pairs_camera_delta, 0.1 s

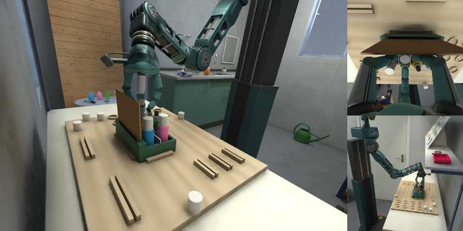R -90 -30 465, -8 93 35, -11 -36 93, 37, tips 0 -27 153, 23 13 153, -23 13 153. Base. Camera 1158, 8 -93 -35

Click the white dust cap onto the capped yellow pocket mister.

position x=+0 y=+3 z=+1 grip=-1 thumb thumb_x=+0 thumb_y=+1 thumb_z=+0 index index_x=-1 index_y=+0 index_z=+0 middle middle_x=+0 middle_y=+0 middle_z=+0
